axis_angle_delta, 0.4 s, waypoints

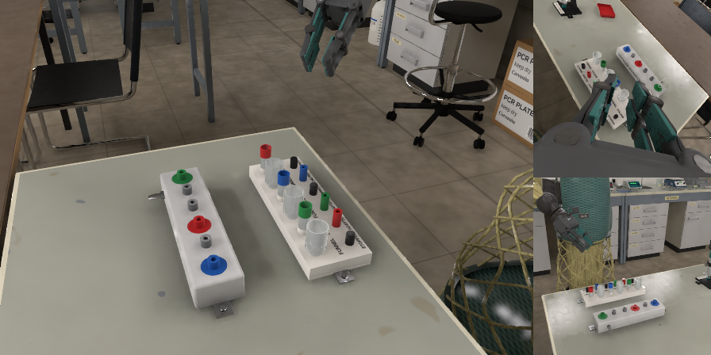R 678 -4 235, 44 63 -64, 84 -54 3, 25. Camera 843 707 497, -9 -82 -57, -99 11 1

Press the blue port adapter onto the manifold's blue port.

position: 2.0 2.7 -3.2; rotation: -0.16 0.31 -0.94 25.1
